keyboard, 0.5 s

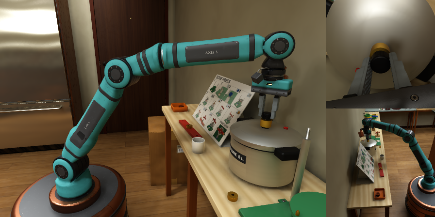R 352 242 678, 0 100 0, -73 0 69, 28. Camera 464, 0 31 95, 100 1 0

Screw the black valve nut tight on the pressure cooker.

> a1 w1 e60 x28
